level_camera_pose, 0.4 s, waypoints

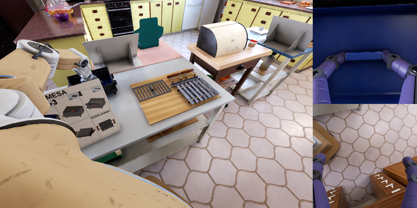R 441 177 -101, 14 90 41, 97 -21 12, 126, tips 0 -74 146, 0 74 147. L -433 556 635, -21 91 37, 88 1 48, 53, tips 0 35 146, 0 -35 146. Base. Head 34 49. Camera 610, 0 75 66, 100 0 0
R610544225514590541597479512126t500500500i500500500 L392639409479591537588501548053t500500500i500500500 B500500500 E500500

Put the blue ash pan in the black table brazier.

L392639409479591537588501548060t500505500i500496500
